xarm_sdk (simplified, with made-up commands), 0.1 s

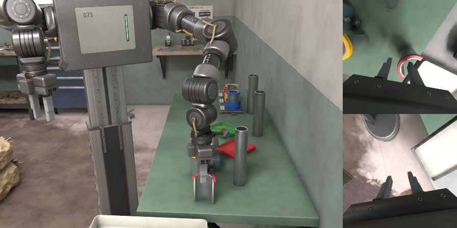R 451 -261 330, 0 0 -100, 76 65 0, 42. L 584 179 90, 0 0 -100, 97 -25 0, 43. Base. Camera 1375 -209 646, -88 32 -36, 36 93 -4
right.set_servo_cartesian([450.6, -261.1, 329.6, -179.9, 0.1, 130.5])
right.set_gripper_position(323)
left.set_servo_cartesian([583.5, 178.8, 90.3, -179.9, 0.2, 75.8])
left.set_gripper_position(329)
base.move(0.0, 0.0, 0.0)

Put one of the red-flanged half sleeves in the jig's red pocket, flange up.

right.set_servo_cartesian([450.4, -261.1, 329.6, -179.9, 0.1, 130.5])
left.set_servo_cartesian([583.7, 178.7, 89.1, -180.0, 0.2, 75.7])
left.set_gripper_position(333)
